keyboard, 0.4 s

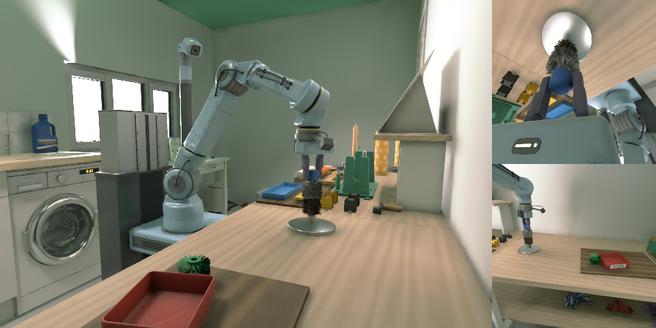R 162 120 777, 0 100 0, -88 0 -48, 34. Camera 1091, 0 12 99, 100 0 0

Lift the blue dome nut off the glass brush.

> d1 w1 x34
